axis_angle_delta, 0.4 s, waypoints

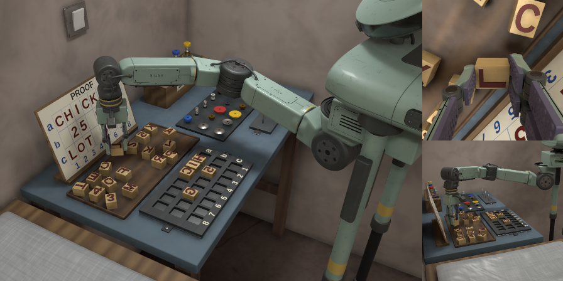R 785 302 63, 0 0 -100, 62 78 0, 35. Base. Camera -145 913 852, 54 -61 -58, -74 -68 2

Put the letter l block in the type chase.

position: -5.0 -3.8 2.3; rotation: -0.05 0.00 -1.00 6.6; gripper: 2.8
base: 0.0 0.0 0.0
